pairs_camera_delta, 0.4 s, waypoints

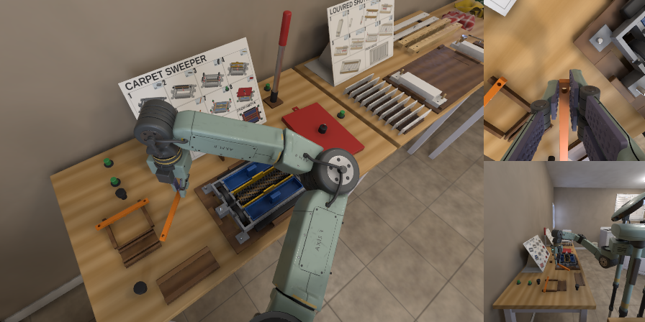R -167 70 671, -3 57 82, 98 16 -8, 11. Base. Camera 694, 2 -57 -82

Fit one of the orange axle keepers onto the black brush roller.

position x=+70 y=-21 z=+19 rotation rx=+0.8 ry=-17.6 rz=-25.6 grip=-4 | base forward=+0 left=+0 turn_left=+0.0
